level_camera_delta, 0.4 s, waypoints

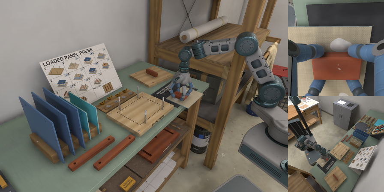R 233 639 1022, 0 100 0, -10 0 100, 62, tips 0 -40 156, 40 0 156, 0 41 157, -41 0 157. Base. Camera 666, 1 54 84, 100 -2 0

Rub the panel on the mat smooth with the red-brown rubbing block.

R472502464499499500485t500521493i466499485m499465484r535499484
